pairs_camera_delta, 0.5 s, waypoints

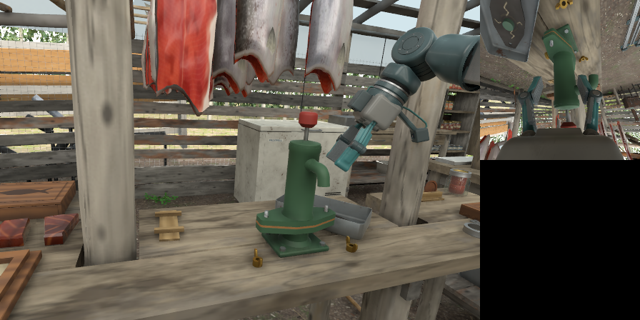R 191 -2 559, -55 80 21, -9 20 -98, 63. Base. Camera 297, 6 -97 -23

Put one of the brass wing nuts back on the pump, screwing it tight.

position x=+22 y=+62 z=+0 rotation rx=-2.1 ry=+38.1 rz=+7.5 grip=-21 | base forward=+0 left=+0 turn_left=+0.0
